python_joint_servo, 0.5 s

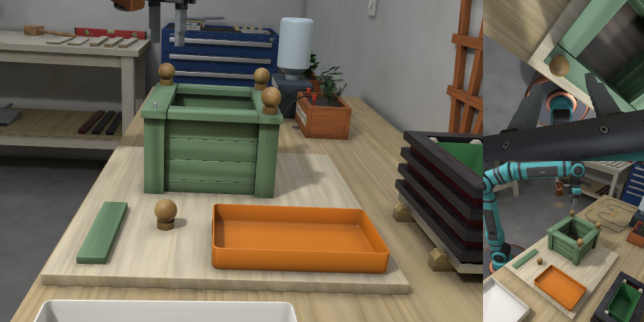R joints -35 -4 87 0 97 166, 508 308 276, 0 0 -100, 76 -65 0, 56. Camera 542 -795 396, 12 94 -33, 99 -10 6
arm.servo_j([-0.605, -0.071, 1.513, -0.004, 1.700, 2.889])
arm.gripper.move(0.056)

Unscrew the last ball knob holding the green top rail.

arm.servo_j([-0.614, -0.065, 1.506, 0.002, 1.697, 2.922])
